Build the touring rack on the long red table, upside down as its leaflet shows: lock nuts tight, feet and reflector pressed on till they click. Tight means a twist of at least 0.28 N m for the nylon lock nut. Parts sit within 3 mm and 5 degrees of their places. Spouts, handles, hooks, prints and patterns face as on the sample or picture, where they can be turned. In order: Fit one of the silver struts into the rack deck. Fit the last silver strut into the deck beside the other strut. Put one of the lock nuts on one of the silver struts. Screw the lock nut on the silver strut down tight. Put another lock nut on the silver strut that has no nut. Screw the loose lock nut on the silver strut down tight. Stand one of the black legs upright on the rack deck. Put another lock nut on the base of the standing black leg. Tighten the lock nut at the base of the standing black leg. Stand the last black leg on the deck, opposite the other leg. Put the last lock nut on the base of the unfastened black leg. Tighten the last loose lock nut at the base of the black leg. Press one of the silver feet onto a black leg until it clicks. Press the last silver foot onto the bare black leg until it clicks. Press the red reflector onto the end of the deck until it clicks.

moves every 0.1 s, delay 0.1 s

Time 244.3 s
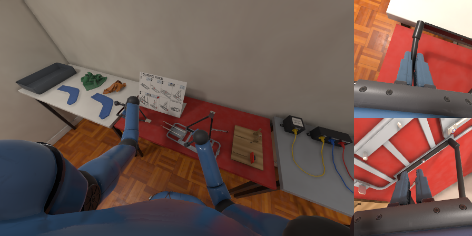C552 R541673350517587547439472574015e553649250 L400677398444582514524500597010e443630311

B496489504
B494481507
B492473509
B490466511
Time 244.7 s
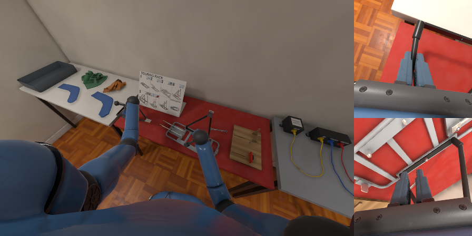C552 R541673349517587547438472574015e553649250 L400677398445582513524500597010e443630312

B487459514
B486454516
B485451517
B485448518
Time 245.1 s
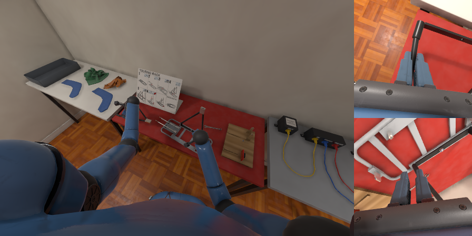C552 R541673349517587547439472574015e551649251 L400677398444582514524500597010e441630313

B484445519
B484443520
B484444520
B484445519
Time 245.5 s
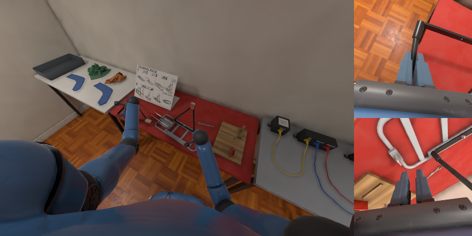C552 R541673350517587547439472574015e553649250 L400677399444582514524500597010e443630311

B484447518
B485451517
B486455516
L500500500500500499500 B488460514
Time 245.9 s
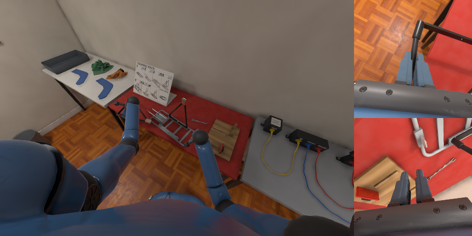C552 R541673350517587547439472574015e550649251 L400676399444582514524500597010e441630313

B490466512
B492474510
B494481507
B496488504
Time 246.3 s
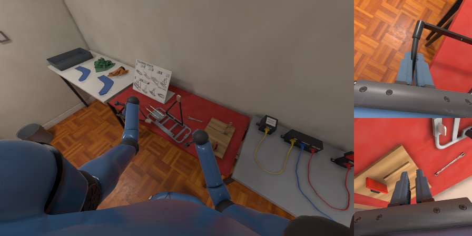C552 R540673350517587547439472574015e551649250 L400676399445582514525500597010e442630312

hold
hold
L500501500 B500500500
L505501499503498497500
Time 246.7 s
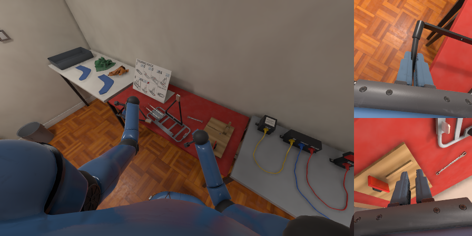C552 R541673349517587547439472574015e553649250 L400677398445582514524500597010e443630311

L514500498506496493500
L528500495511492487500
L540501493516489481500
L550501492518488476500
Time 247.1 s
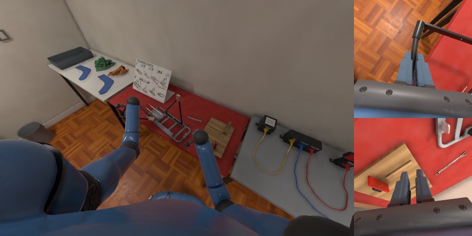C552 R541673349517587547439472574015e553649250 L408677397456587520515485598010e444633308

L557500490518487472500
L562498487516487470500
L565496485514488468500
L566495484512489467500
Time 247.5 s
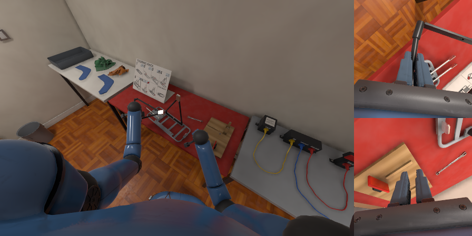C552 R541673349517587547439472574015e553649250 L434677392488592537484461591010e447641295

L567494482510490466500
L566492479507490466500
L564491477504490465500
L561491476501490464500
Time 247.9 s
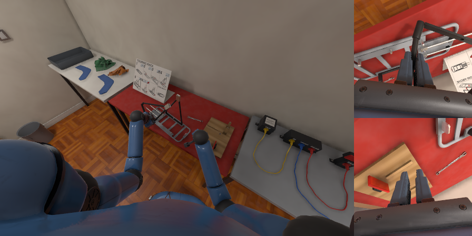C552 R541673349517587547439472574015e553649250 L466674382530581551447470579010e450648276

L556491477498490465500
L548491478496490467500
L538491481496491471500
L526493486497494479500
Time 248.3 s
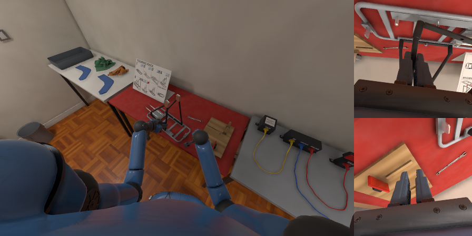C552 R541673350517587547439472574015e553649250 L485671374555565553430500571010e451650266

L515496491497497487500
L507498495498498494500
L502499498500499498500
hold
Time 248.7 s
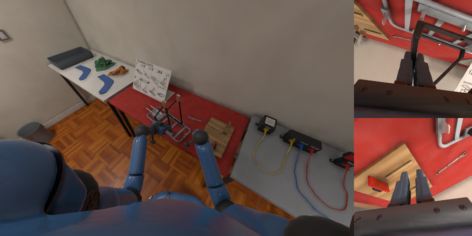C552 R541673349517587547439472574015e553649250 L491669370562556554428515567010e451650260

hold
L501504501
L502508501501500501500
L501509500
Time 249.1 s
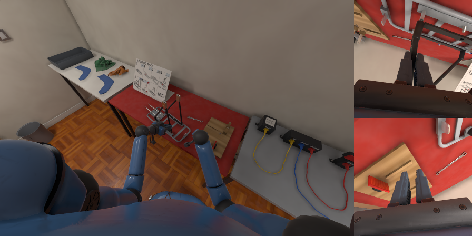C552 R541673350517587547439472574015e553649250 L491670371562556554428515568010e451650260

L500508500
L500506500
hold
L500499500
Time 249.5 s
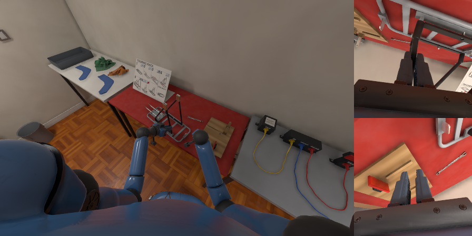C552 R541673349517587547439472574015e553649250 L491673371562556555428514568010e451650259

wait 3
L500502500
L500505500
L500506500
L500505500
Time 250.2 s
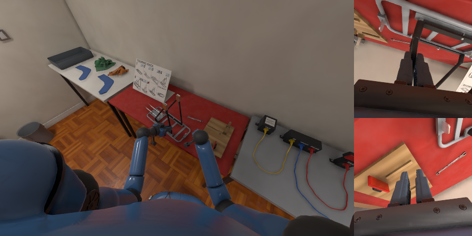C552 R541673350517587547439472574015e553649250 L491675371562556555428514568010e451650259

L500503500
hold
hold
L500500500500500500520
hold
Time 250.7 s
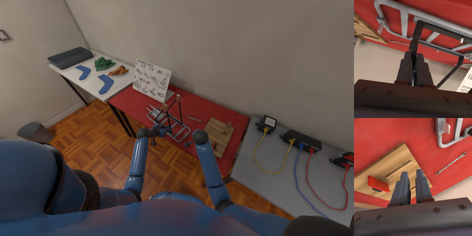C552 R541673350517587547439472574015e553649250 L491676371562556555428514568010e451650259

hold
hold
R500500499 L500500499
R502503494 L496498495
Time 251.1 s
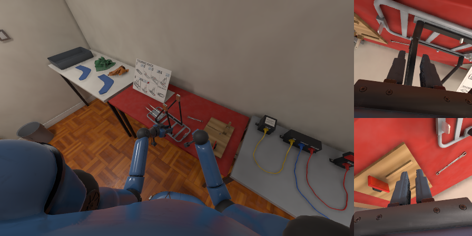C552 R541673350517587547439472574015e553649250 L491676371562556555428514568030e451650259

R504508487500500501500 L491495490
R508515474499499503500 L486492485
R511520462499499504500 L485488482500500501492
R513521452499500505500 L495477484500502501500
